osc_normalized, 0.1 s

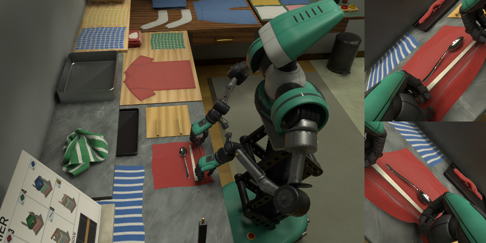R 368 -69 39, 1 -1 -100, 98 21 1, 0, tips 16 43 122, 20 56 124, 4 55 124, -13 53 122, -27 55 109. L 361 122 35, 1 -1 -100, -98 18 -1, 13, tips 15 -33 124, 21 -61 125, 4 -61 125, -12 -62 122, -28 -64 110. Base. Camera 538 1084 1210, -6 -75 -66, -100 8 0

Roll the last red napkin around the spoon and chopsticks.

[0.000, 0.000, 0.000, 0.000, 0.000, 0.000, 1.00, 0.000, 0.000, 0.000, 0.000, 0.000, 0.000, 0.000, 0.000, 0.000, 0.000, 0.000, 0.000, 0.000, 0.000, 0.000, -0.009, 0.001, 0.001, 0.000, 0.000, 0.000, 0.37, 0.000, 0.019, 0.000, 0.000, -0.018, -0.001, 0.000, -0.021, 0.000, 0.000, -0.023, 0.002, 0.007, -0.012, 0.000, 0.000, 0.000, 0.000]
